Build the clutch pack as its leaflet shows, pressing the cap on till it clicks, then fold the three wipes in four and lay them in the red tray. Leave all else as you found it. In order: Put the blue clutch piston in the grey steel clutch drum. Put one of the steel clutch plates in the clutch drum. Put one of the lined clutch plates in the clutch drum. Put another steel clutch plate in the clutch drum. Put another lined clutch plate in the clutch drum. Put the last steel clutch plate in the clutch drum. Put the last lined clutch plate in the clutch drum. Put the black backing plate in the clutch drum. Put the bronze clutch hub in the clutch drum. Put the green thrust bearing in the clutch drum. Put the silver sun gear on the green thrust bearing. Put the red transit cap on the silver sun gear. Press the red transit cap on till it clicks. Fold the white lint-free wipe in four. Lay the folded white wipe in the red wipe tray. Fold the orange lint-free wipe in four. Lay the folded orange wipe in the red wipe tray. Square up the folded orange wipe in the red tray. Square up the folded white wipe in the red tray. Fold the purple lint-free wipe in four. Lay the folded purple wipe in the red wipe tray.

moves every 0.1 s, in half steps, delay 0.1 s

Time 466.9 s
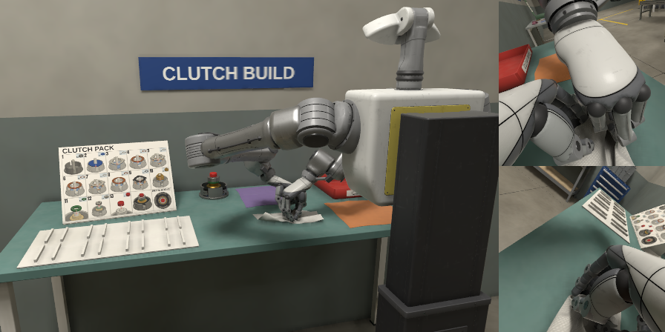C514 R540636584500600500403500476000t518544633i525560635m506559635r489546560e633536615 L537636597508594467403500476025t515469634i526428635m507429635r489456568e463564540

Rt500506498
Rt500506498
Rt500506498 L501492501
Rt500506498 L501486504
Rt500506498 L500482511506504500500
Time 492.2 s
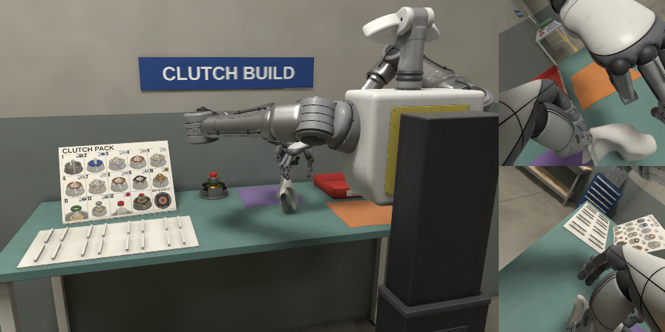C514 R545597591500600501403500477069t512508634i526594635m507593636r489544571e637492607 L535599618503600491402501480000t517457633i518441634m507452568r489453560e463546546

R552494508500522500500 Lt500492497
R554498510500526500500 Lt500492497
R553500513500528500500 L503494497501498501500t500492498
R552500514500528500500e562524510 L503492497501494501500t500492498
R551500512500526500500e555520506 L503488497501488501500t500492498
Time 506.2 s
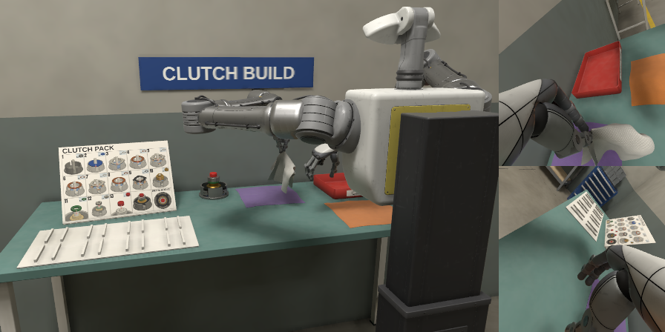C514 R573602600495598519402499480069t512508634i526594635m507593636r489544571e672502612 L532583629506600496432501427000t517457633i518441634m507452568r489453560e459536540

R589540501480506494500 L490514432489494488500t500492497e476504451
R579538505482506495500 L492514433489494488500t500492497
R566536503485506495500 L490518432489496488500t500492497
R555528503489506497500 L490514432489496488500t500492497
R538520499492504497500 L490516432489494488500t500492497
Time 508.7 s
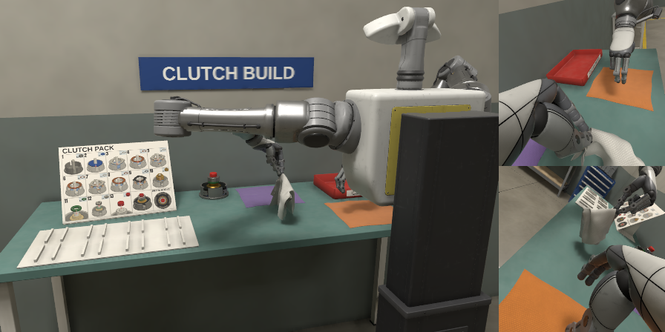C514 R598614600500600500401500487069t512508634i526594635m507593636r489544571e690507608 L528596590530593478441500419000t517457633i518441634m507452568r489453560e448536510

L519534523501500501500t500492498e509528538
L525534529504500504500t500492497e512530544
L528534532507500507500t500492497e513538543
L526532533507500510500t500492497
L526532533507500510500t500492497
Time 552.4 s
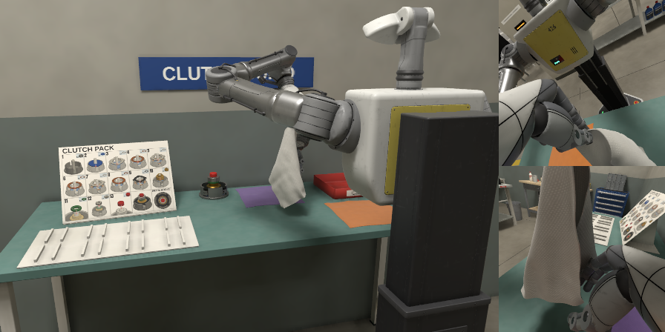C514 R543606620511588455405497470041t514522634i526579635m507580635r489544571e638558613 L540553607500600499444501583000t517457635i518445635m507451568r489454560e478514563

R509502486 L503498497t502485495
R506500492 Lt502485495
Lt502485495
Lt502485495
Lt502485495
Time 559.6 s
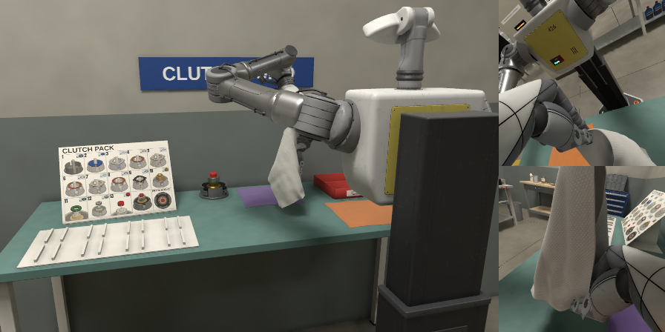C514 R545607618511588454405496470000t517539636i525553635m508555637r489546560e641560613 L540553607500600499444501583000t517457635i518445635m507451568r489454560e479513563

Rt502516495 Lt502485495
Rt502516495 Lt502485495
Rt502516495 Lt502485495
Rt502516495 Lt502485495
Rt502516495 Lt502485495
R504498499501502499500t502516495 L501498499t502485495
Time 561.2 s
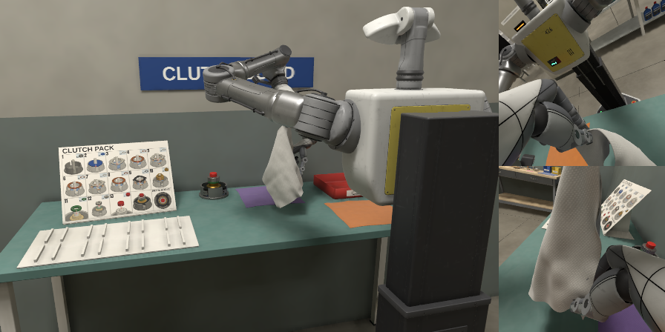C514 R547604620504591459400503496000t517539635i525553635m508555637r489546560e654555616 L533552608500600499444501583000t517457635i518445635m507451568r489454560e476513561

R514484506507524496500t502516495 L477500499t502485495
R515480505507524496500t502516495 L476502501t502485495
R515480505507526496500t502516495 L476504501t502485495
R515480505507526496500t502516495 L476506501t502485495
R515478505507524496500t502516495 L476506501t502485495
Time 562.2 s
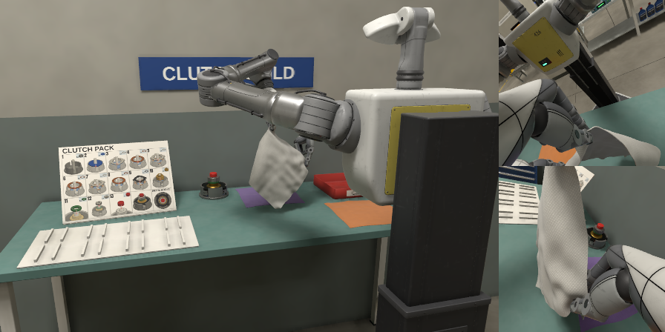C514 R554594625496596472410509543000t517539636i525553635m507555637r489546560e668544617 L520556610500600500445500583000t517457635i518445635m507451568r489454560e472516557

R511474503507524496500t502516495 L480510502t502485495e501498501
R511472503509526495500t502516495 L480512502t502485495e501498501
R510472502509526495500t502516495 L480514502t502485495e501500501
R507472502507524496500t502516495 L482512504t502485495e503502503
R507470502506524494500t502516495 L484512504t502485495e503506503
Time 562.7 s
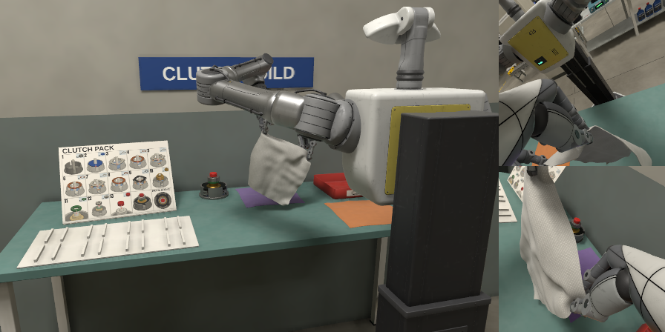C514 R557586627494598481425508566000t517539636i525553635m507555637r489546560e669538617 L513560611500600500445500583000t517457635i518445635m507451568r489454560e471515555

R507470502507524493500t502516495 L484512504t502485495
R507472502509526495500t502516495 L484512504t502485495
R504472502507526496500t502516495 L487514504t502485495
R503472500507524496500t502516495 L489514505t502485495e507500507
R500472500509524495500t502516495 L489512505t502485495e508490506
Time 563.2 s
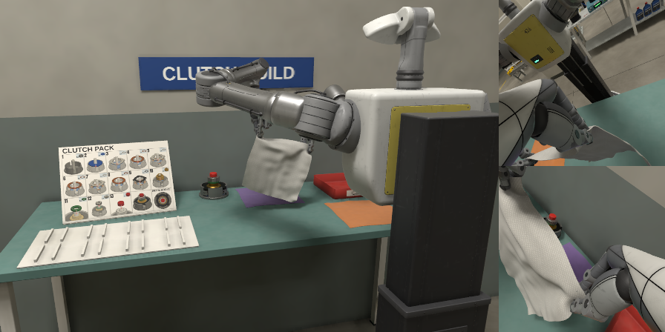C514 R558580628494599488441507580000t517539636i525553635m507555637r489546560e666534618 L509564613500600500445500583000t517457635i518445635m507451568r489454560e471517555

R500474500507526493500t502516495 L490508504t502485495e507494504
R500474500507526493500t502516495 L490508504t502485495e507502507
R500474500509524495500t502516495 L490510504t502485495
R499476501507522496500t502516495 L491510505t502485495
R500480503507522496500t502516495 L494506506501500501500t502485495
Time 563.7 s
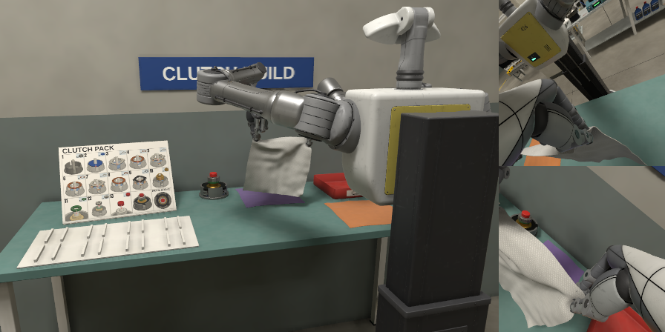C514 R557572629498600496463502593000t517539635i525553635m507554637r489546560e656526618 L505568615500600500445500583000t517457635i518445635m507451568r489454560e471516556

R500484500504518496500t502515495 L497504503t502485495
R501486499504514496500t502515495 L499502501t502485495
R501488499503508497500t502515495 L500502500t502485495
R503494497501504499500t502515495 Lt502485495
Rt502515495 Lt502485495
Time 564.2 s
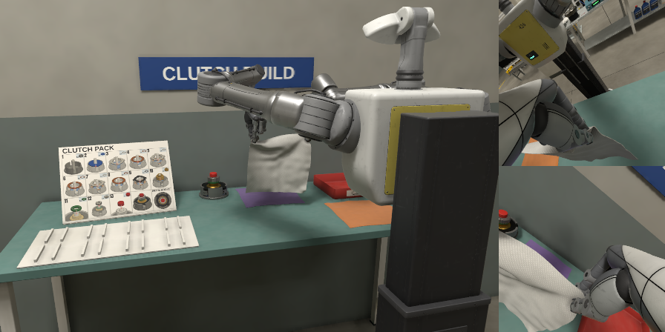C514 R556569629500600500475500597000t517540635i525553635m507554636r489546560e652524617 L504569616500600500445500583000t517457635i518445635m507451568r489454560e472517557

R504498499t502515495 L501498499t502485495
Rt502515495 Lt502485495
Rt502515495 Lt502485495
Rt502515495 Lt502485495
Rt502515495 Lt502485495
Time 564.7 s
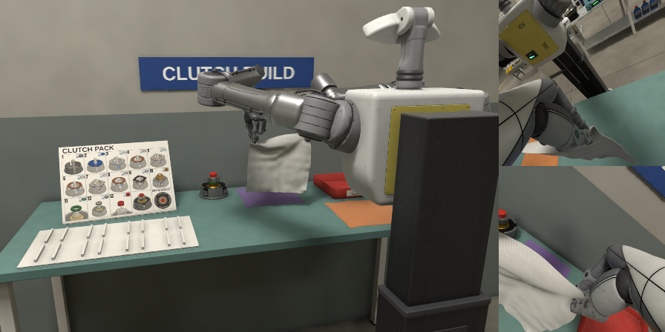C514 R556569629501600500476500597000t517540635i525553635m507554636r489546560e651524617 L503569617500600500445500583000t517457635i518445635m507451568r489454560e472517557

Rt502515495 Lt502485495
Rt502515495 Lt502485495
Rt502515495 Lt502485495
Rt502515495 Lt502485495
Rt502515495 Lt502485495
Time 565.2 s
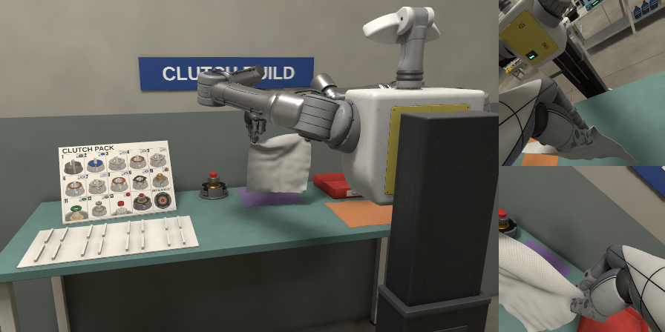C514 R556569629501600500476500597000t517540635i525553635m507554636r489546560e651524617 L503569617500600500445500583000t517457635i518445635m507451568r489454560e472517557

Rt502515495 Lt502485495
Rt502515495 Lt502485495
Rt502515495 Lt502485495
Rt502515495 Lt502485495
R503502497t502515495 L502502496t502485495
R503508497t502515495 L502506496t502485495
R506514497t502515495 L503512497t502485495
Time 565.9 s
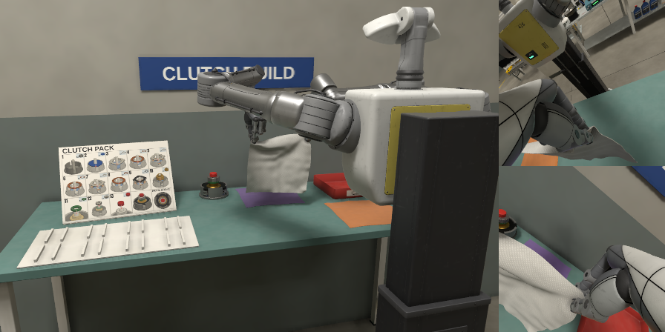C514 R556570629501600500476500597000t517540635i525553635m507554636r489546560e651524617 L503570616500600500445499583000t517457635i518445635m507451568r489454560e471517556

R506520497t502515495 L504520496t502485495
R506526497t502515495 L504528496t502485495
R504532496t502515495 L503532494t502485495
R504536493t502515495e501524501 L503536492t502485495
R506536486t502515495e500520500 L503536486t502485495
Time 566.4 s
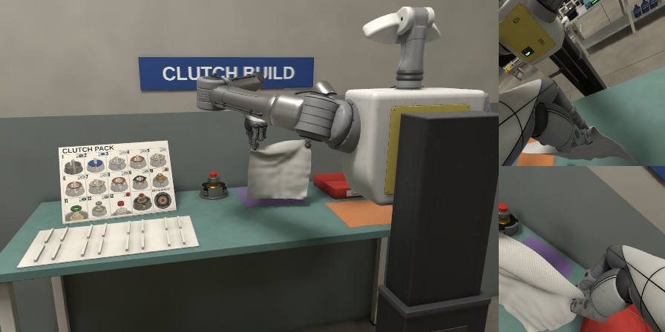C514 R557578629501600500476500597000t517540635i525553635m507554636r489546560e652529618 L504578616500600500445500583000t517457635i518445635m507451568r489454560e470521556

R508534479t502515495 L508532479t502485495
R511532473t502515495 L509530472t502485495e490514490
R511528471t502515495 L509526469t502485495e489510488
R511526468t502515495 L509526469t502485495e489508486
R512526469t502515495 L509528469t502485495
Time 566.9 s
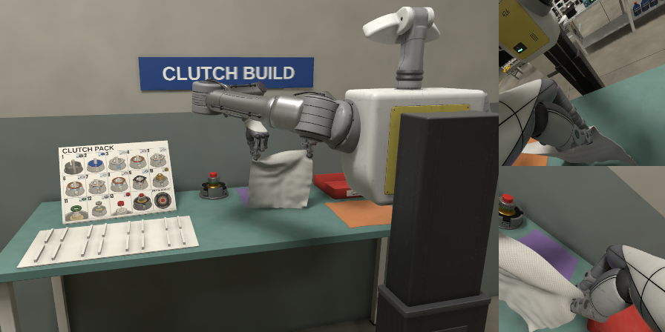C514 R558586622500600500476500597000t517540635i525553635m507554636r489546560e652534618 L505586609499600500445499584000t517457635i518445635m507451568r489454560e467524552

R511528471t502515495 L509526469t502485495
R511528471500502500500t502515495 L511526468t502485495
R512526469t502515495 L508526468t502485495
R511526468t502515495 L508528468t502485495
R509528469t502515495 L509526469t502485495
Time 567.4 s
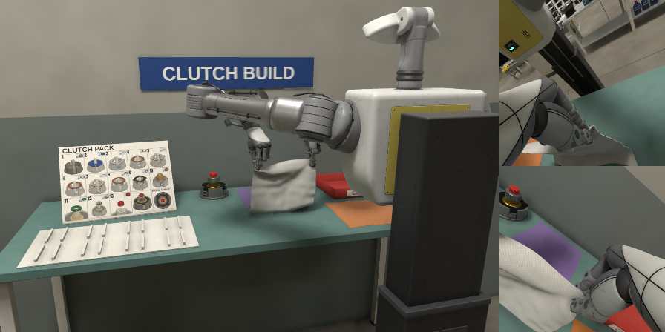C514 R560593616500600500477500597000t517540635i526553635m507554636r489546560e651539618 L507593602499600501445499583000t517457635i518445635m507451568r489454560e464526548

R511528471t502515495 L511526468t502485495
R511526471t502515495 L509526469t502485495
R512526469t502515495e499514499 L509526469t502485495
R511526471t502515495e499516499 L509528466t502485495
R509526469t502515495e497524497 L509526466t502485495
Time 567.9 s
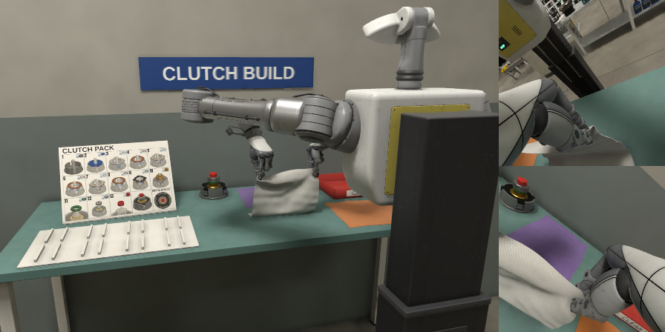C514 R562601607500600500477500597000t517540635i525553635m507554636r489546560e650545617 L509601594499600501445499584000t517457635i518445635m507451568r489454560e460530543

R509526469t502515495e493524496 L508526468t502485495
R511528468t502515495 L509528469t502485495
R511528471t502515495 L509528469t502485495
R511528471t502515495 L509526469t502485495
R511526471t502515495 L509524469t502485495e495510491
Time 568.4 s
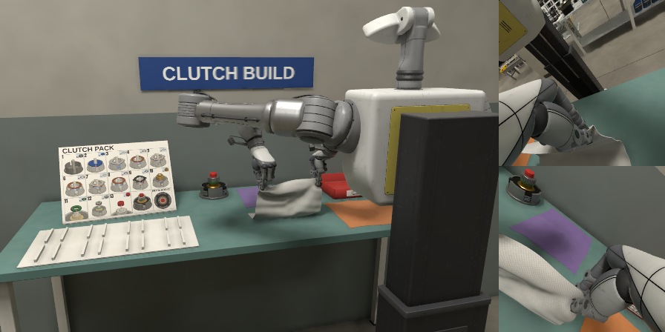C514 R564609599500600500477500597000t517540635i525553635m507554636r489546560e648552616 L511609586499600500445499584000t517457635i518445635m507451568r489454560e458533539

R511524473t502515495 L509524472t502485495e496506496
R509520475t502515495 L506522475t502485495
R508516479t502515495 L508516479t502485495
R507512485t502515495 L506512483t502485495
R504506490t502515495 L503508489t502485495
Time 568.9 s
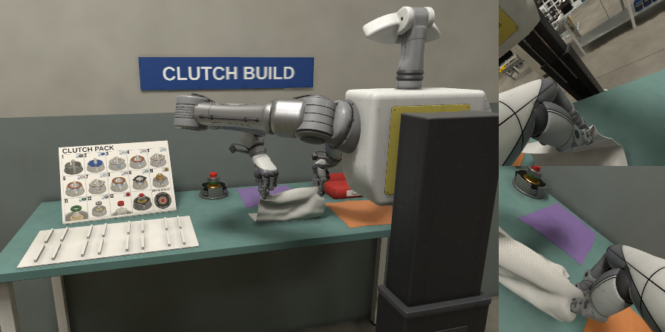C514 R565614594500600500477500597000t517540635i525553635m507554636r489546560e647557615 L512614581499600500445499583000t517457635i518445635m507451568r489454560e457534537

R503502494t502515495 Lt502485495
Rt502515495 L502500496t502485495
R504500499t502515495 Lt502485495
Rt502515495 L503498497t502485495
Rt502515495 Lt502485495
Rt502515495 Lt502485495
Rt502515495 Lt502485495
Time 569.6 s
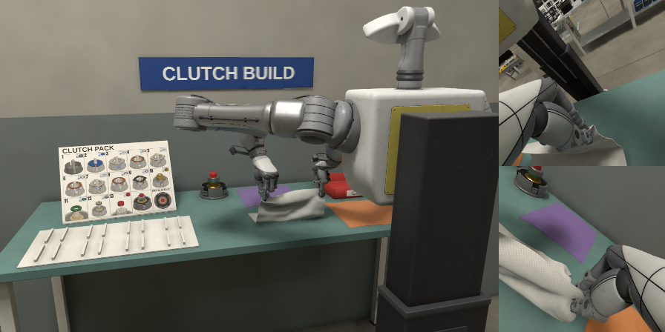C514 R565615593501600500477500597000t517540635i525553635m507554636r489546560e646558614 L512615580500600500445499583000t517457635i518445635m507451568r489454560e457534536

R503500497t502515495 L503500497t502485495
R504502496t502515495 L503504494t502485495
R506506492t502515495 L503508492t502485495
R506512489t502515495 L503510489t502485495
R506516489t502515495 L505514487t502485495
R503516494t502515495 L503514494t502485495
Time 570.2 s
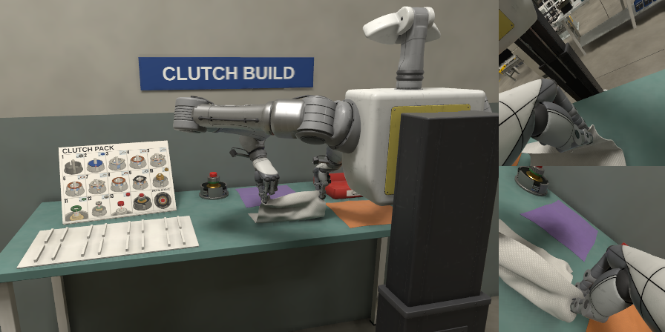C514 R566618591501600500477500597000t517540635i525553635m507554636r489546560e646559614 L513617578500600500445500583000t517457635i518445635m507451568r489454560e456535536

R498510507t502515495e501496501 L498510507t502485495
R495504521t502515495 L494506520t502485495
R495500527t502515495 L494502525t502485495
R495500527t502515495 L494498525t502485495
R494500525t502515495 L492500524t502485495
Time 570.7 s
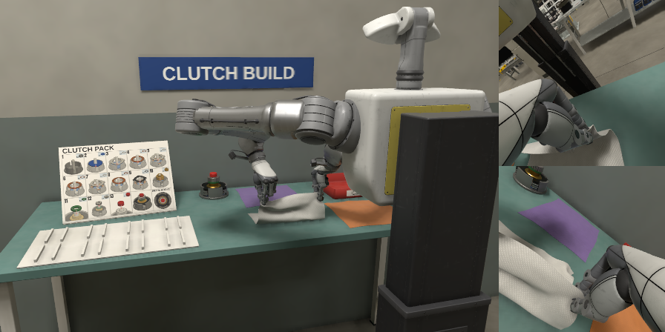C514 R564620596501600500477500597000t517540635i525553635m507554636r489546560e647559614 L511620583500600500445500583000t517457635i518445635m507451568r489454560e458538539

R494502525t502515495 L492504524t502485495
R494504525t502515495 L492506524t502485495
R495508524t502515495 L494508522t502485495
R495510524t502515495 L494510522t502485495
R494512522t502515495e504496502 L492512521t502485495
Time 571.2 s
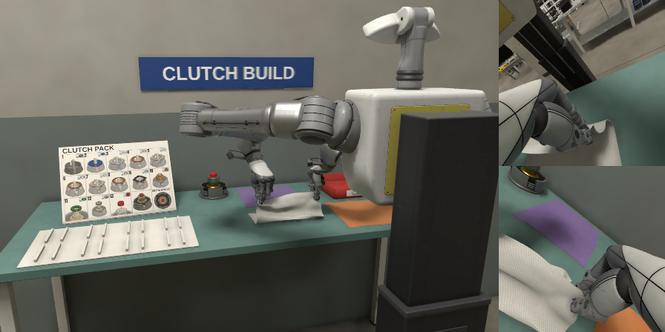C514 R562622602501600500477500597000t517540635i525553635m507554636r489546560e648559614 L509622589500600500445500584000t517457635i518445635m507451568r489454560e460540542

R495512521t502515495 L494514520t502485495
R494514520t502515495 L495516518t502485495
R495516518t502515495 L495516518t502485495e514510520
R495516518t502515495 L495516518t502485495e514508520
R498518518t502515495 L494518517t502485495
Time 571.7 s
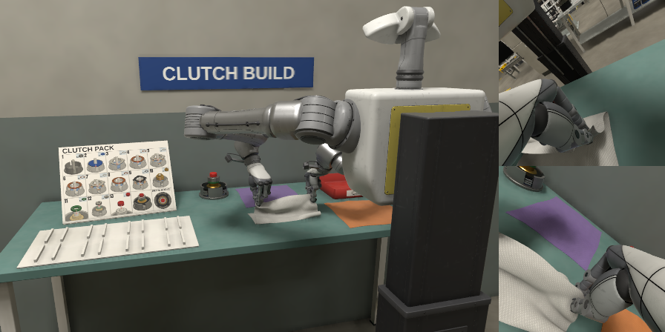C514 R560626608501600500477500597000t517540635i525553635m507554636r489546560e648559614 L507626595500600500445500583000t517457635i518445635m507451568r489454560e462543546

R497520517t502515495 L495520515t502485495
R497520514t502515495 L495520513t502485495
R497522511t502515495 L497520511t502485495
R500520511t502515495 L498520507t502485495
R500518508t502515495 L500518506t502485495
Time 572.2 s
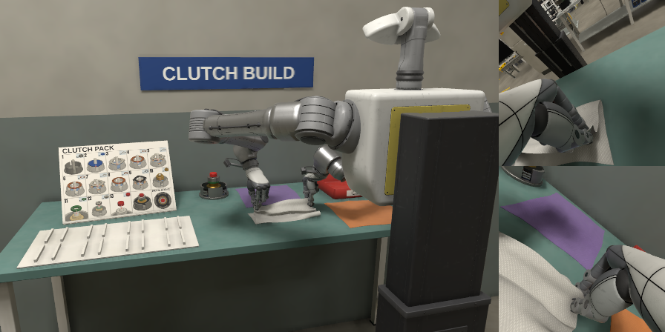C514 R559633612501600500477500597000t517540635i525553635m507554636r489546560e648563613 L506633599500600500445500583000t517457635i518445635m507451568r489454560e466547550

R500514506t502515495e499502499 L500514506t502485495
R501510504t502515495 L498510504t502485495
R503506503t502515495 L500506503t502485495
Rt502515495 Lt502485495
Rt502515495 L501500499t502485495
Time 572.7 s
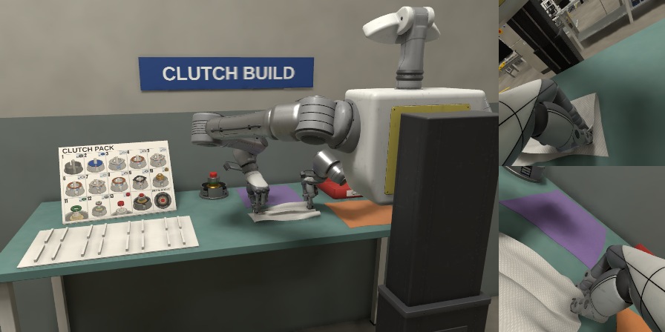C514 R558636614501600500477500597000t517540635i525553635m507554636r489546560e648564613 L505636601500600500445500583000t517457635i518445635m507451568r489454560e467549551

R501498499t502515495 Lt502485495
Rt502515495 Lt502485495
Rt502515495 Lt502485495
Rt502515495 Lt502485495
Rt502515495 L502496496t502485495
R503494497t502515495 L503494494t502485495
R504492496t502515495 L503492492t502485495
R504488493t502515495 L503490489t502485495
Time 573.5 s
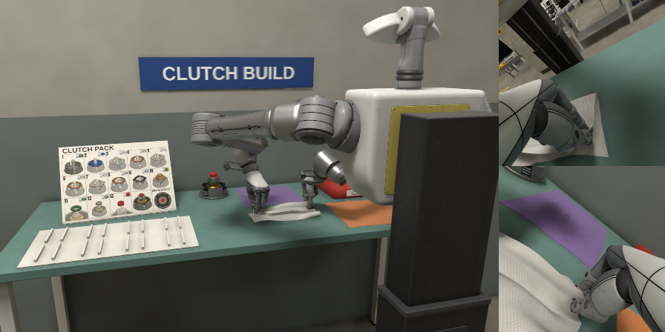C514 R558635614501600500477500597000t517540635i525553635m507554636r489546560e648564613 L505635600500600500445499583000t517457635i518445635m507451568r489454560e467549551

R504486490t502515495 L505486485t502485495
R505482487t502515495 L505480482t502485495
R507478485t502515495 L508476479t502485495
R507476482t502515495 L508474476t502485495
R506476480t502515495 L509474475t502485495
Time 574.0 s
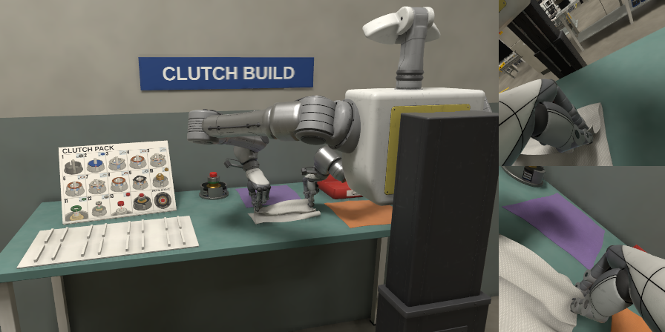C514 R559631610500600500477500597000t517540635i525553635m507554636r489546560e648562613 L506631596499600500445499583000t517457635i518445635m507451568r489454560e463546547

R508478479t502515495 L508474473t502485495
R509480478t502515495e497490503 L508478473t502485495
R508482476t502515495e497490503 L508480470t502485495
R508486473t502515495e499496501 L511484468t502485495
R509488472t502515495e497500500 L511488465t502485495
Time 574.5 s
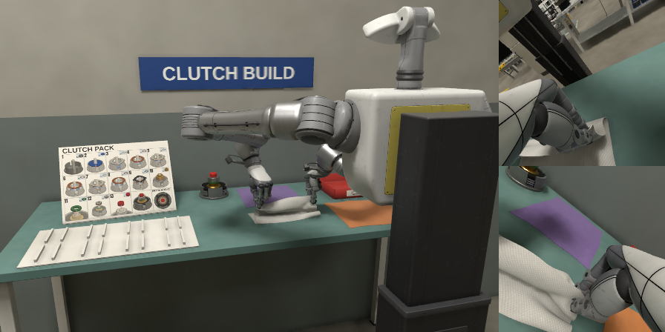C514 R560626605500600500477500597000t517540635i525553635m507554636r489546560e647560614 L508626590499600501445499583000t517457635i518445635m507451568r489454560e461543543

R509490472t502515495 L511494465t502485495
R509492472t502515495 L511496465t502485495e490492484
R506494478t502515495 L511498465t502485495e492494486
R504498493t502515495 L511496465t502485495e492492486
R500502508t502515495 L508498473t502485495
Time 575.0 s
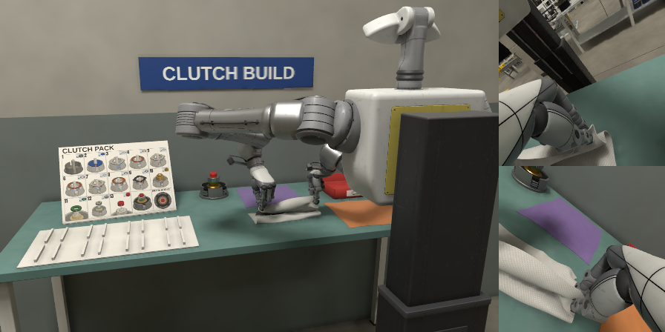C514 R562625599500600500477500597000t517540635i525553635m507554636r489546560e646561613 L510625580499600501445499583000t517457635i518445635m507451568r489454560e457540537

R497506520t502515495 L503502492t502485495
R497506525t502515495 L498506510t502485495
R497506528t502515495 L497506523t502485495
R497508528t502515495 L494504528t502485495
R498508527t502515495 L494504531t502485495
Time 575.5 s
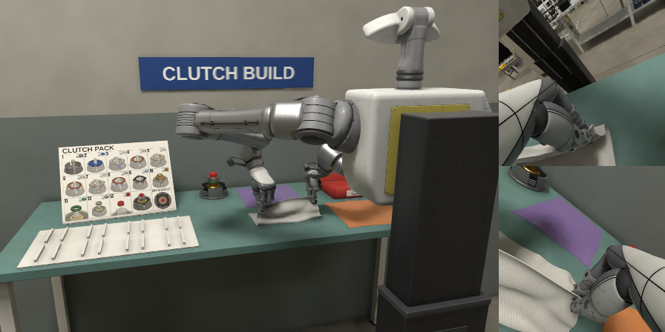C514 R560627605501600500477500597000t517540635i525553635m507554636r489546560e647561613 L510627583500600500445500583000t517457635i518445635m507451568r489454560e458541539

R498510524t502515495e504496502 L495506530t502485495
R498514524t502515495e504498502 L495510527t502485495
R498516521t502515495e503502500 L494514525t502485495
R498518518t502515495 L495518524t502485495
R498520518t502515495 L495520521t502485495
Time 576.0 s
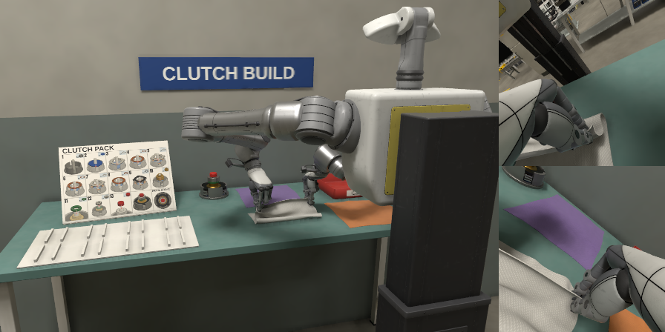C514 R558631611501600500477500597000t517540635i525553635m507554636r489546560e647561613 L508630591500600500445500583000t517457635i518445635m507451568r489454560e462545544

R500520517t502515495 L497520517t502485495
R500518514t502515495 L498518513t502485495
R500514508t502515495 L498516510t502485495
R501508507t502515495 L498510507t502485495
R501504504t502515495 L498504504t502485495
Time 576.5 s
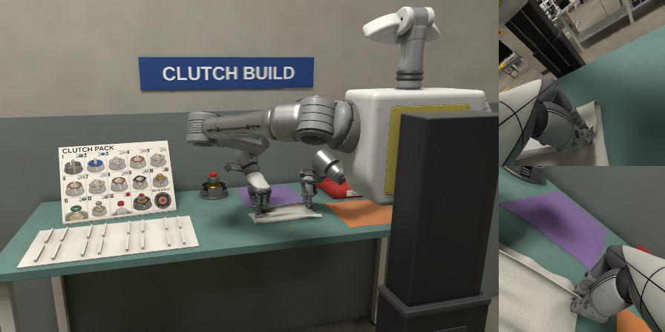C514 R557635615501600500477500597000t517540635i525553635m507554636r489546560e647564613 L506636595500600500445500583000t517457635i518445635m507451568r489454560e464548547

R503502503t502515495 L501502501t502485495
Rt502515495 L501500499t502485495
Rt502515495 Lt502485495
Rt502515495 Lt502485495
Rt502515495 Lt502485495
Rt501513496i499495498m499495497 L501498499500500500500t502487496i502510496m500500501r500500501
R503500503t500501498i501507501m500507499r500499504 L501498501t499500499i500497500m500501505r500501504
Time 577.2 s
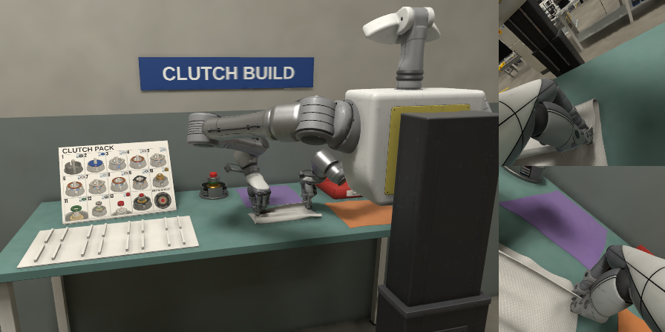C514 R557636615501600500477500597000t517540635i526553635m507554636r489546560e647564612 L506636595500600500445500583000t517457635i518445636m507451568r489454560e464549547

R501500507t498487499i501521501m500520500r500497507 L500498506t497516499i498481500m500502508r500501506
R498498513t497481499i501525501m500525500r500498507 L498496513t496522499i498476500m500500507r500503508
R497496517t497482500i500521499m500520500r500499506 L498496518t497521499i499478499m500500503r500502507
R497498520i499513498r500500505 L498498521t498511499i499490499m500500502r500501505
R498498521i499505499e497490503 L498498524m500500502
